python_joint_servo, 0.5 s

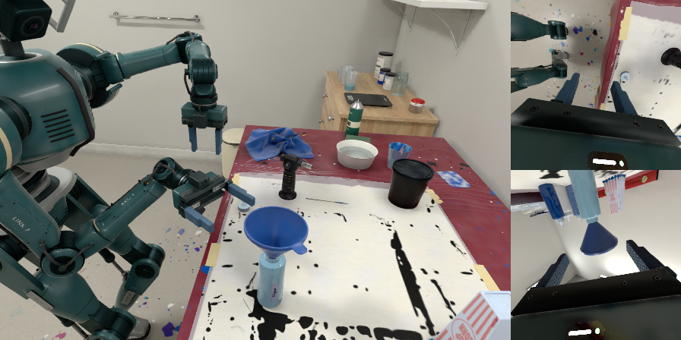R joints 16 -4 -31 108 -73 -74 55, 537 -175 165, 81 -59 -1, 59 81 0, 105. L joints 103 31 -94 104 -78 90 158, 425 91 166, -1 -1 -100, 100 -9 -1, 58. Torso joints 355. Camera 630 -686 580, -7 85 -52, 99 10 3
right.servo_j([0.278, -0.069, -0.541, 1.881, -1.268, -1.289, 0.955])
right.gripper.move(0.105)
left.servo_j([1.793, 0.547, -1.637, 1.823, -1.364, 1.568, 2.754])
left.gripper.move(0.058)
torso.move(0.355)

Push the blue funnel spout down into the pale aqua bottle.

finish()
